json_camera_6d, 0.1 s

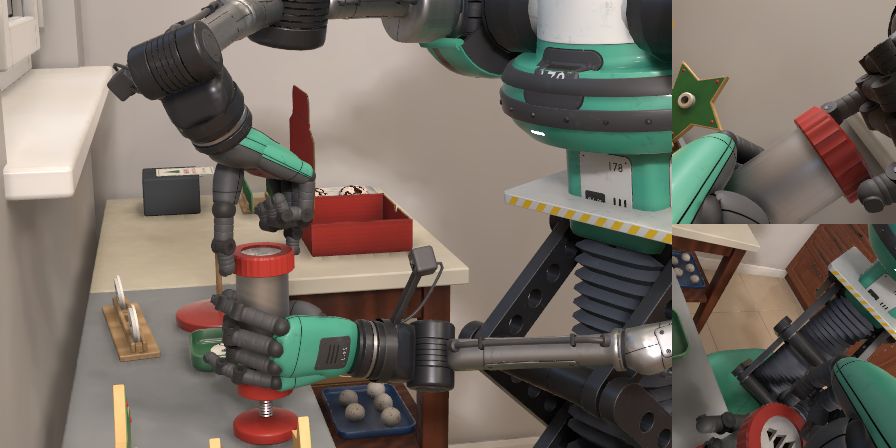R -73 27 1008, 2 97 25, 68 -19 71, 49, tips 15 3 125, 15 90 126, 6 44 74, -10 40 66, -21 39 60. L -113 85 1035, -91 -26 33, 37 -13 92, 5, tips 22 -26 126, 24 -56 122, 6 -37 103, -10 -35 100, -28 -75 110. Camera 453, -1 -97 -24
{"right": {"position": [-0.073, 0.027, 1.008], "rotation": [-0.733, -0.154, 0.662, 0.680, -0.192, 0.708], "gripper": 0.049, "thumb": [0.015, 0.003, 0.125], "index": [0.015, 0.090, 0.126], "middle": [0.006, 0.044, 0.074], "ring": [-0.010, 0.040, 0.066], "little": [-0.021, 0.039, 0.060]}, "left": {"position": [-0.113, 0.085, 1.035], "rotation": [0.200, -0.956, -0.213, 0.372, -0.127, 0.920], "gripper": 0.005, "thumb": [0.022, -0.026, 0.126], "index": [0.024, -0.056, 0.122], "middle": [0.006, -0.037, 0.103], "ring": [-0.010, -0.035, 0.100], "little": [-0.028, -0.075, 0.110]}}

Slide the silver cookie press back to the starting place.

{"right": {"position": [-0.073, 0.027, 1.007], "rotation": [-0.732, -0.158, 0.662, 0.681, -0.190, 0.708], "gripper": 0.048, "thumb": [0.015, 0.004, 0.125], "index": [0.015, 0.090, 0.126], "middle": [0.006, 0.044, 0.074], "ring": [-0.010, 0.040, 0.066], "little": [-0.021, 0.039, 0.060]}, "left": {"position": [-0.113, 0.085, 1.035], "rotation": [0.195, -0.958, -0.211, 0.372, -0.127, 0.919], "gripper": 0.000, "thumb": [0.022, -0.042, 0.123], "index": [0.022, -0.047, 0.119], "middle": [0.007, -0.031, 0.094], "ring": [-0.009, -0.029, 0.092], "little": [-0.028, -0.075, 0.110]}}
